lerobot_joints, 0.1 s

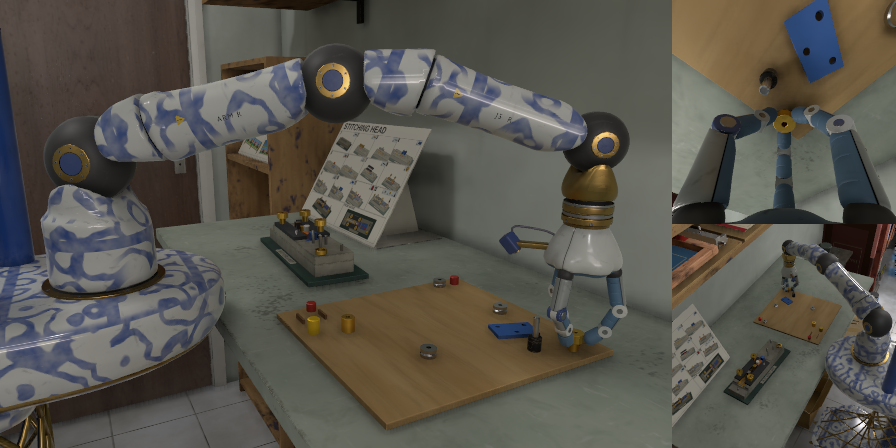R joints 29 68 -5 41 5 71 -45, 612 -328 37, 0 0 -100, 98 21 0, 20, tips 0 -17 146, 16 9 146, -16 9 146. Torso joints 587. Base. Camera 39 -784 351, 42 87 -24, 90 -44 -1
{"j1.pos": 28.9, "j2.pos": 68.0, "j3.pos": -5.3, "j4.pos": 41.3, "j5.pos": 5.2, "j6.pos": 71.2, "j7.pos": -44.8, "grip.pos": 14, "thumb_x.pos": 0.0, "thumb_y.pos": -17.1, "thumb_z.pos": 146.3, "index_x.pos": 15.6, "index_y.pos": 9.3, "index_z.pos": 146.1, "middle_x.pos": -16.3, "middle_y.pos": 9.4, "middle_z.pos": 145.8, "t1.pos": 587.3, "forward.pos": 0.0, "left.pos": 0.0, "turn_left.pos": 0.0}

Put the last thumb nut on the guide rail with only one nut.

{"j1.pos": 28.9, "j2.pos": 67.6, "j3.pos": -5.3, "j4.pos": 41.2, "j5.pos": 5.2, "j6.pos": 71.6, "j7.pos": -44.8, "grip.pos": 4, "thumb_x.pos": 0.0, "thumb_y.pos": -6.7, "thumb_z.pos": 141.7, "index_x.pos": 4.1, "index_y.pos": 1.6, "index_z.pos": 140.2, "middle_x.pos": -5.7, "middle_y.pos": 2.7, "middle_z.pos": 140.4, "t1.pos": 587.3, "forward.pos": 0.0, "left.pos": 0.0, "turn_left.pos": 0.0}
